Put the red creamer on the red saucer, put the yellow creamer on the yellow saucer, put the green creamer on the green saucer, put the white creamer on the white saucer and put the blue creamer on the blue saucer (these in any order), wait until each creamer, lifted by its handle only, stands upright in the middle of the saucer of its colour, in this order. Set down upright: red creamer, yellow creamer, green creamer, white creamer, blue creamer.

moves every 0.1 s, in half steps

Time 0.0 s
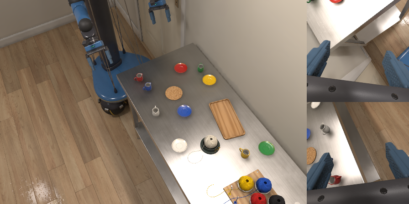C555 R414805520532569435405525480094e367780631 L494814614520587454411535528094e443779709

R500500500500500500460
R503502511507508493460
R509504527519522481460
R518506544529534468460
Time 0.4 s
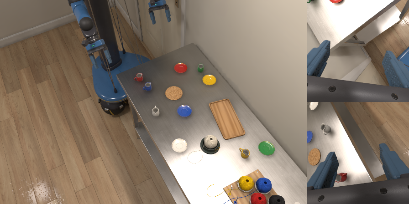C555 R415805523532572438407536494067e367780632 L494814613520587454411535528094e443779709

R521508558538546462471
R523508566542554458500
R526510568545558457500
R526510568546560460500
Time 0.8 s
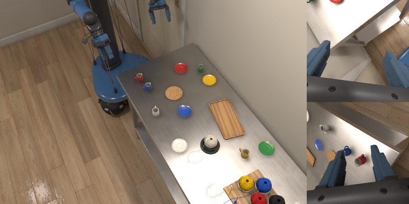C555 R420808538532580450430556544046e364779635 L494814614520587454411535528094e443779709

R525510570546562463500
R525510570547564466500
R525510570549566467500
R525510567547564470500
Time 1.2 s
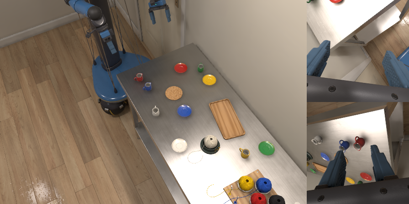C555 R426810554532588464478544587046e361779637 L494814613520587454411535528094e443779709

R524508564544562475500
R522508560540558480500
R520506555537554483500
R518506547532546487500
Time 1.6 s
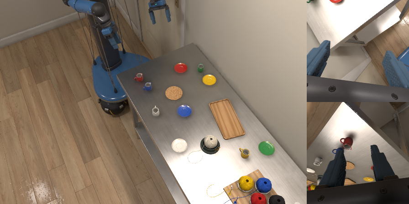C555 R430811566532592476523517596046e358778636 L494814613520587454411535528094e443779709

R515504537527538491500
R512504531521532492500
R509502524518526494500
R505502515511516497500
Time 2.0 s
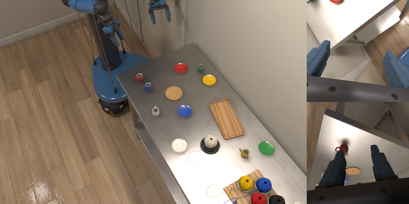C555 R432812573532593483545501589046e357778636 L494814613520587454411535528094e443779709

R503500507
hold
hold
hold
B500497503
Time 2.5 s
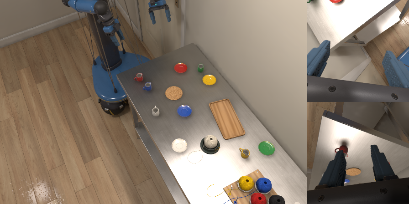C555 R433812573532593483546500589046e357778635 L494814614520587454411535528094e443779709

B499492509
B499486515
R497500498501500498500 B499481520
B499477525
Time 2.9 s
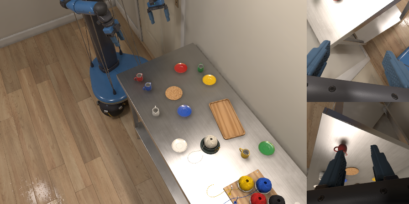C555 R433812571533593485541500591046e355778630 L491814615522586455409535523094e437779707

B498472530
B498467535
B498463539
B498460543
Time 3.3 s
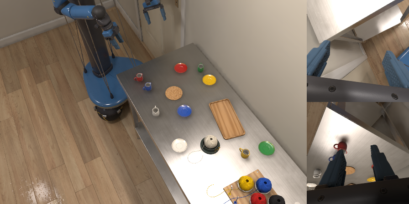C555 R432812567534593488532500595046e348778617 L487814616526586457408535514094e422779702

B498456548
B498453551
B498450554
B498448556
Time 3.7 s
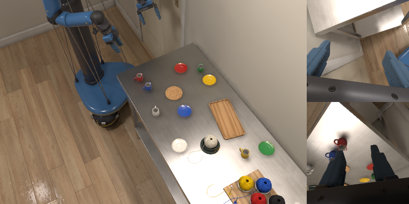C555 R433812559536593495515500599046e342778596 L478814617534586463407535498094e402779692

B498446558
B499445559
B499444560
B498444561
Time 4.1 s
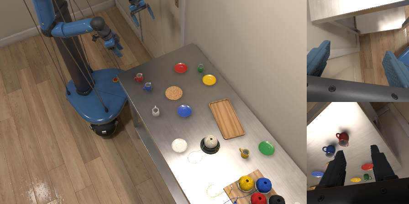C555 R435812551536593501496500600046e339778571 L468814616540586470409535480094e380779676

B498444560
B498445559
B498446558
B498448557
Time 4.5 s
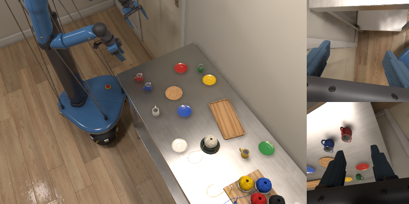C555 R439812543535593508478500598046e341778546 L459814614545586477414535464094e362779657

B498450554
B498453551
B498456548
B498459544
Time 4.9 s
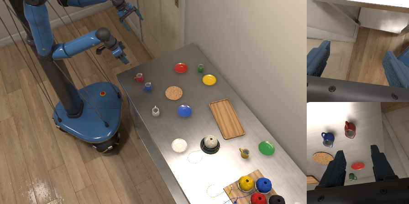C555 R443812538533593513463500593046e346778525 L453814610548587485420535451094e349779637

B498463540
B499467536
B499471531
B498476525
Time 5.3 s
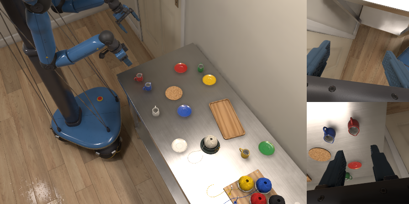C555 R446812534532593517453500588046e352778510 L448814607549587490426535443094e342779622

B498482520
B499487515
B500492509
hold
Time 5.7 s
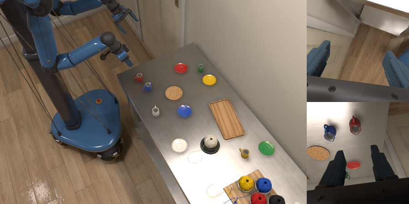C555 R448812533531593518450500587046e355778504 L447814606550587492428536440094e340779616

hold
hold
hold
hold
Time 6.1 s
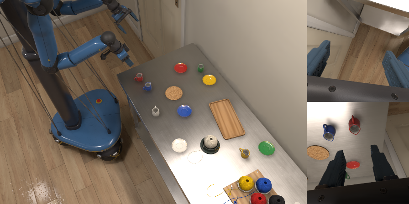C555 R448812534531593518450500587046e355778504 L447814607549587492428535440094e340779616

hold
R500504498 L500504498
R500516500e500516500 L500516500e500516500
R500530502e500534500 L500530502e500534500
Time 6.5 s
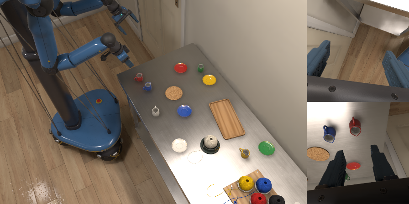C555 R448815533531593518450500587046e354780504 L447817607549587492428535440094e340780616

R500542502e500542500 L500542502e500542500
R500550500e498540500 L500552500e498540500
R500548500e498540500 L500548500e498540500
R500540500e500540500 L500540500e500540500
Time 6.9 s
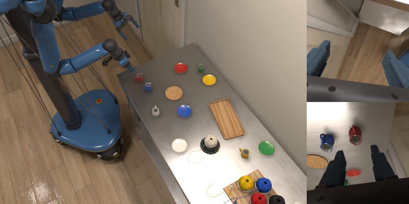C555 R448826534531593518450500587046e354789504 L447827607549587492428535440094e339789616

R500538500e500540500 L500536500e500540500
R500538500e500540500 L500538500e500540500
R500538500e500540500 L500538500e500540500
R500532500e502540500 L500532500e502540500
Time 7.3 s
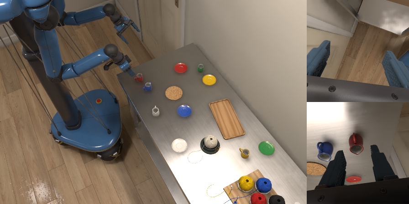C555 R448834534531593518450500587046e354798504 L447836607549587492428535440094e339798616

R500518500e504532502 L500518500e502532500
hold
hold
hold
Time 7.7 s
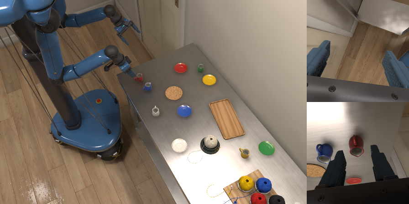C555 R448835534531593518450500587046e355802504 L447837607550586492428535440094e340802616

hold
R500504498500500500489
R500522496500500502500
R502540494498500504477
R504550494
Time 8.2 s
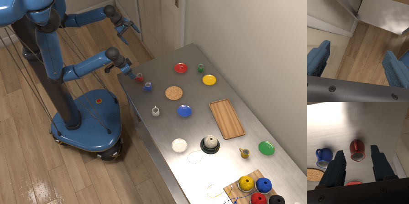C555 R448840533530594518450500587046e354802504 L447837607549587492428535440094e340802616

R504552496498500502500
R504546498498500502500
R506538500
R506530502
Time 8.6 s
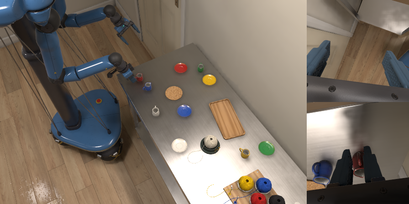C555 R449851532528594516450500587023e355802505 L447837607549587492428535440094e340802616

R506520502
R504510502
hold
hold
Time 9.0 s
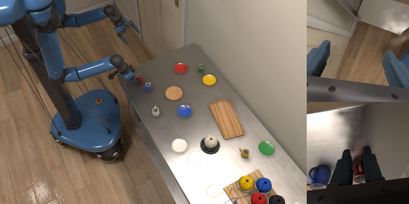C555 R450854533529594516450500587023e356802505 L447837607549587492428535440094e340802616

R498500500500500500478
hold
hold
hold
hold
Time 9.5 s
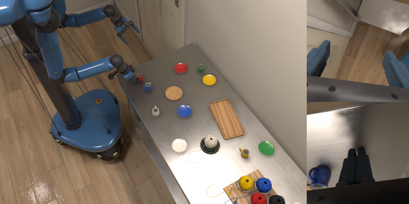C555 R450854533529594516450500587005e355802505 L447837607549587492428535440094e340802616

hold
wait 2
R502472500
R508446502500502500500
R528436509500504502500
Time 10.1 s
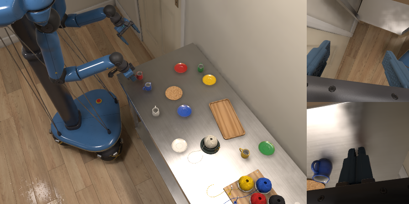C555 R450849533529594516450500587005e356802505 L447837607549587492428535440094e340802616

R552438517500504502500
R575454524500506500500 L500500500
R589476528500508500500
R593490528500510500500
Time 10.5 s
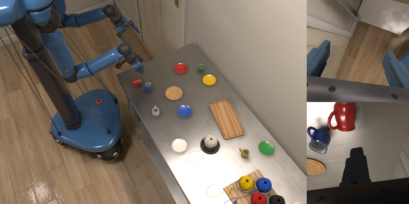C555 R466838538529595515455500589000e374803509 L447837607549587492428535440094e340802616

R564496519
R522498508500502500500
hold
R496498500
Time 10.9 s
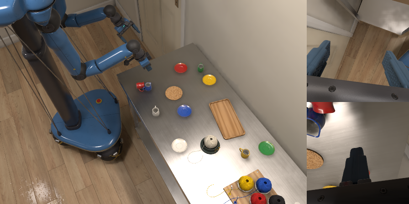C555 R474837541529595514458500591000e383803512 L447837607549587492428535440094e340802616

hold
hold
R480500482500500500540
R455500465500498500540
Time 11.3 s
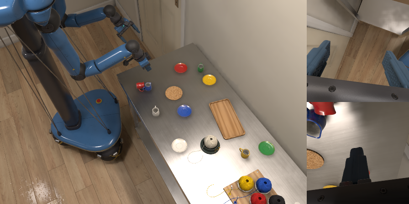C555 R472837539529595514458500591000e380803511 L447838607549587492428535440094e340802616

R437500451500498500540
R429498443500498500540
R431498445500498500533
R439500453
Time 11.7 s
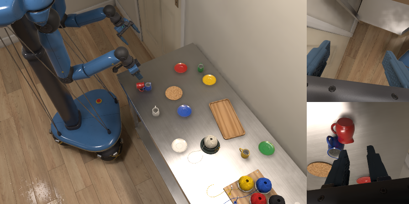C555 R458837528529595515456499590041e365803507 L447837607550586492428535440094e340802616

R449502459
R457502465
R465500473
R474500479498498500500
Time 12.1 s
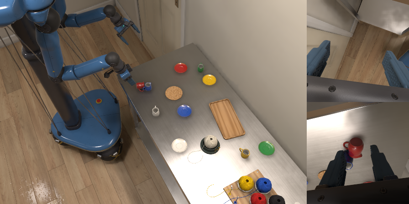C555 R449837520529595515456499590045e353801508 L447837607549587492428535440094e340802616

R486500488
hold
hold
hold
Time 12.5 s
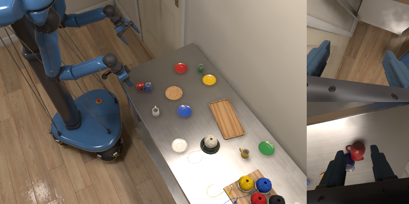C555 R446837518529595514455500589045e351801508 L447837607549587492428535440094e340802616

R522498488500494500467
R542496477500488500500
R547496473500488500500
R543498475500488500500
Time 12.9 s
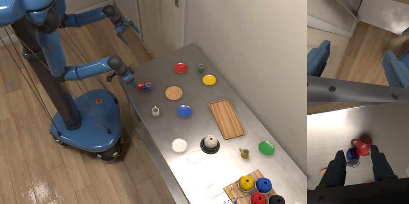C555 R453837514528595516449500586043e360803509 L447837607549587492428535440094e340802616

R538498481500490500500
R528498485500492500500
R514498492
hold
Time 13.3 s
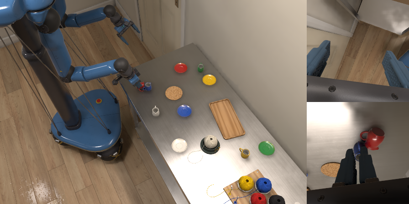C555 R459837511527595518444500583012e367803509 L447837607549587492428535440094e340802616

hold
hold
R504518504
R510538508500502500500
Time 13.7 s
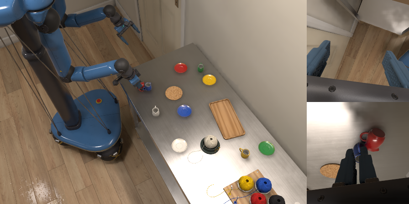C555 R460839512527595518444500583012e367803509 L447837607549587492428535440094e340802616

R512544510
R512542510
R510538508
R510532506
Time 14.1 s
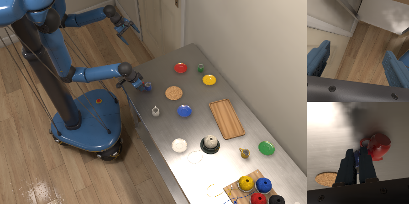C555 R463849514527595518445500583012e368803509 L447837607549587492428535440094e340802616

R508524504
R506518504
R502510502
hold
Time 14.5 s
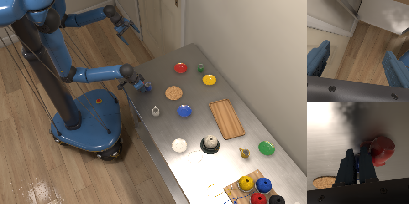C555 R464852514527595518445500583012e368803509 L447837607549587492428535440094e340802616

hold
R500498500500500500488
hold
R500500500
hold
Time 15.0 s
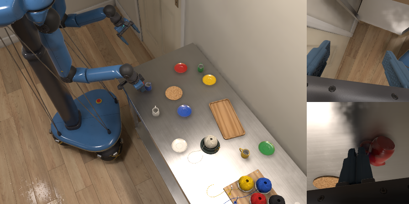C555 R464852514527595518445500583005e368803509 L447837607549587492428535440094e340802616

hold
hold
R502472498500502500500
R508446494500504500500
R530438479500514500500
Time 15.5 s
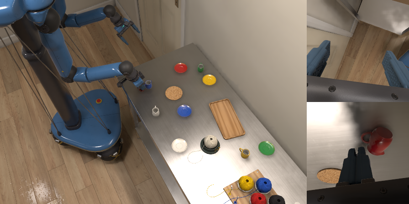C555 R464846514528595517446500584004e370803509 L447837607549587492428535440094e340802616

R555444463500524500500
R573462448500532500500
R583482440500538500500
R585494440500538500500
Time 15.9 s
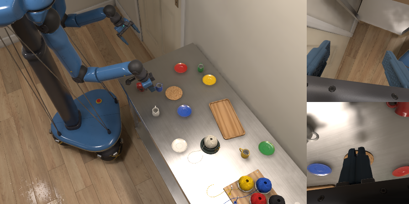C555 R482838502531595510471500596004e385802507 L447837607549587492428535440094e340802616

R583496440500538500500
R581498440500538498500
R579498442498538498500
R575500446498536500500
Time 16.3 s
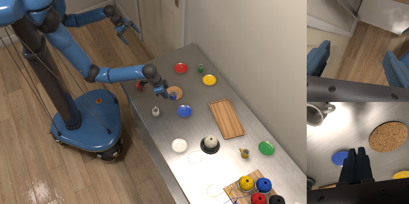C555 R500837489532595500499500600004e402798503 L447837607549587492428535440094e340802616

R567504453500530500500
R555510459500526498500
R543512467498522498500
R530516479498514498500
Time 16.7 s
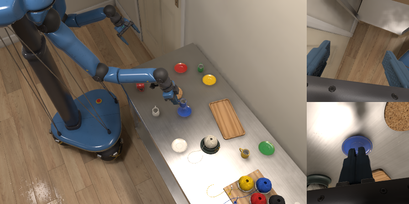C555 R512840480532595494518500598004e414792500 L447837607549587492428535440094e340802616

R518520488500508500500
R508514494500504500500
hold
hold
hold
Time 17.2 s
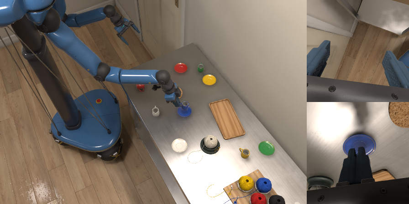C555 R513842479532595493520500598004e416791499 L447837607549587492428535440094e340802616

hold
R498516502
R496530502
R496532502
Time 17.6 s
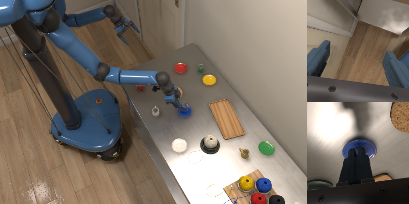C555 R513847480532595493520500598004e416791499 L447837607549587492428535440094e340802616

R498528502
R498522500
R498514500500500500526
R500508500
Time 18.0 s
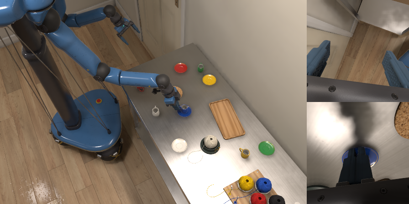C555 R513851480532595493520500598004e416791500 L447837607549587492428535440094e340802616

hold
hold
hold
hold
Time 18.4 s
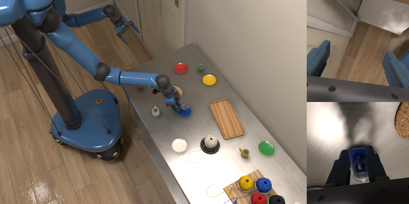C555 R513851480532595493520500598030e416791500 L447837607549587492428535440094e340802616

hold
hold
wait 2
R490472502500498500520
R476448508498492500500
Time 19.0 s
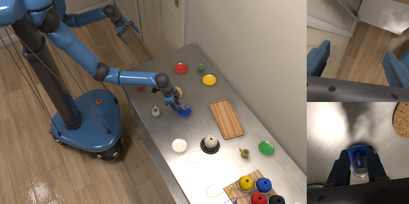C555 R511847480532595494519500598030e415792500 L447837607549587492428535440094e340802616

R452444523492468504500
R433452539486442506500
R427468548482428508500
R427486550482420510500
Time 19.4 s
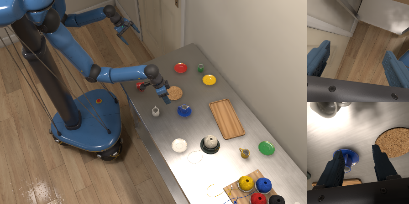C555 R499839487530595496482510598050e404797503 L447837607549587492428535440094e340802616

R429498549482416508500
R431502547482416506500
R431502547484416506500
R433502549486416506500
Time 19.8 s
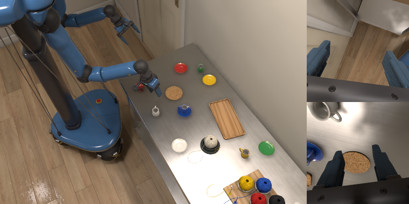C555 R482838499525597502422519559050e391801506 L447837607549587492428535440094e340802616

R435504547486420504500
R439504543488426502500
R447502537490432502500
R453502533492440502500
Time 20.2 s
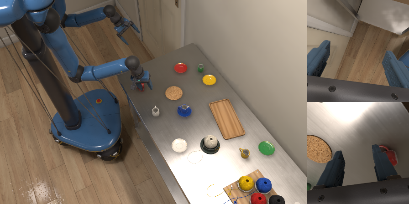C555 R469839508522597506403521507050e380803508 L447837607549587492428535440094e340802616

R461502529494450500500
R467502525494458500500
R472502519496466500500
R480500514498474500500
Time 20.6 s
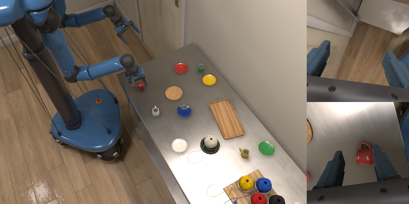C555 R462839513520598508405521479050e374803509 L447837607549587492428535440094e340802616

R490500508498486500500
hold
R500500500
hold
R500502500500502502494
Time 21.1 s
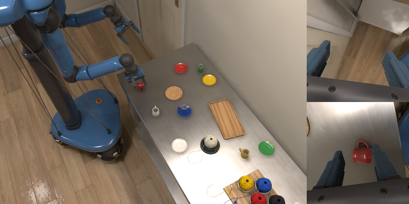C555 R461840514519598509406521473050e373803509 L447837607549587492428535440094e340802616

R502516502498500516500
R502530504497500528500
R504542504495500534500
R504548504495500534494
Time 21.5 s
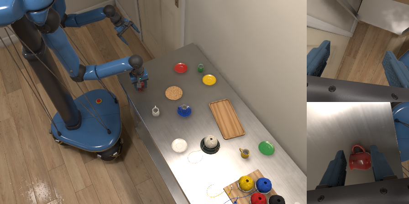C555 R461847514498600505404499473039e382803509 L447837607549587492428535440094e340802616

R502546504496500522500
R500542502
R498534500
R498522500
